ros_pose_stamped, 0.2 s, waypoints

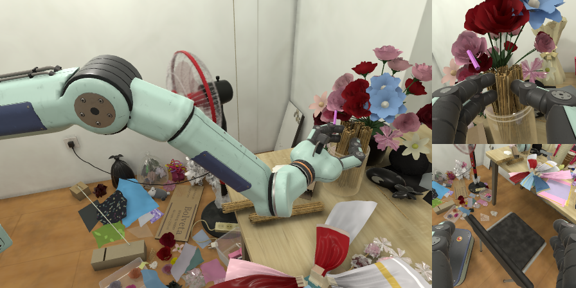R 528 -74 1031, 3 75 -66, 100 2 7, 152, tips 0 -92 177, 15 90 178, -15 90 178. L 689 855 929, 24 97 -3, 96 -24 -13, 20, tips 0 21 176, 15 -22 178, -15 -21 178. Camera 786 193 1346, -50 66 -56, 83 56 -8
right_pose: {position: {x: 0.5281, y: -0.0737, z: 1.0307}, orientation: {x: -0.626, y: -0.661, z: -0.311, w: 0.273}}
right_gripper: {position: 0.1523}
right_thumb: {thumb_x: 0.0000, thumb_y: -0.0918, thumb_z: 0.1767}
right_index: {index_x: 0.0152, index_y: 0.0901, index_z: 0.1782}
right_middle: {middle_x: -0.0152, middle_y: 0.0901, middle_z: 0.1782}
left_pose: {position: {x: 0.6890, y: 0.8548, z: 0.9292}, orientation: {x: -0.593, y: -0.404, z: -0.520, w: 0.463}}
left_gripper: {position: 0.0204}
left_thumb: {thumb_x: 0.0000, thumb_y: 0.0214, thumb_z: 0.1763}
left_index: {index_x: 0.0152, index_y: -0.0216, index_z: 0.1780}
left_middle: {middle_x: -0.0152, middle_y: -0.0213, middle_z: 0.1779}

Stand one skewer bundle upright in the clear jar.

right_pose: {position: {x: 0.5281, y: -0.0734, z: 1.0307}, orientation: {x: -0.626, y: -0.661, z: -0.311, w: 0.273}}
left_pose: {position: {x: 0.6807, y: 0.8603, z: 0.9277}, orientation: {x: -0.600, y: -0.411, z: -0.530, w: 0.436}}
left_gripper: {position: 0.0055}
left_thumb: {thumb_x: 0.0000, thumb_y: 0.0011, thumb_z: 0.1677}
left_index: {index_x: 0.0152, index_y: -0.0047, index_z: 0.1721}
left_middle: {middle_x: -0.0152, middle_y: -0.0058, middle_z: 0.1723}
